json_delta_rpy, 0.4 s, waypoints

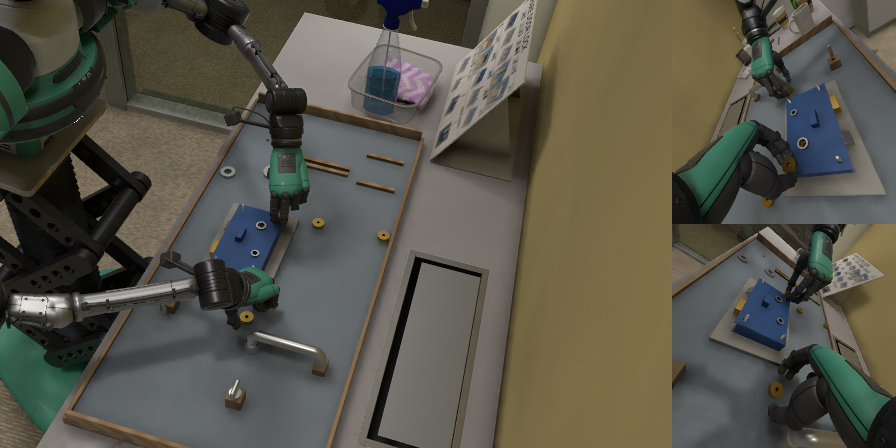R 483 -164 791, 0 0 -100, 25 97 0, 45, tips 15 17 124, 24 77 126, 6 76 125, -10 40 66, -21 39 59. L 465 65 820, 1 0 -100, -37 93 0, 16, tips 16 -29 124, 24 -61 126, 7 -58 125, -10 -43 56, -22 -41 51. Base. Camera 766 -883 1838, -13 68 -72, 96 27 8

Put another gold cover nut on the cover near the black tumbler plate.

{"right": {"position": {"x": 0.1, "y": -0.6, "z": -13.9}, "rotation": {"roll": 0.4, "pitch": -0.3, "yaw": -0.4}, "grip": 0.32, "thumb": {"thumb_x": 0.1, "thumb_y": 5.8, "thumb_z": 0.0}, "index": {"index_x": 0.0, "index_y": -9.9, "index_z": 0.0}, "middle": {"middle_x": 0.0, "middle_y": -8.5, "middle_z": 0.0}, "ring": {"ring_x": -0.4, "ring_y": 0.0, "ring_z": -0.6}, "little": {"little_x": -0.3, "little_y": 0.1, "little_z": -0.1}}, "left": {"position": {"x": 0.2, "y": 1.0, "z": -0.4}, "grip": 0.01, "thumb": {"thumb_x": 0.5, "thumb_y": -16.5, "thumb_z": -4.3}, "index": {"index_x": -1.7, "index_y": 7.8, "index_z": -2.7}, "middle": {"middle_x": -1.2, "middle_y": 7.8, "middle_z": -3.3}, "ring": {"ring_x": -0.2, "ring_y": 0.5, "ring_z": -0.4}, "little": {"little_x": 0.7, "little_y": 0.9, "little_z": 0.7}}, "base": {"forward": 0.2, "left": 0.0, "turn_left": 0.0}}
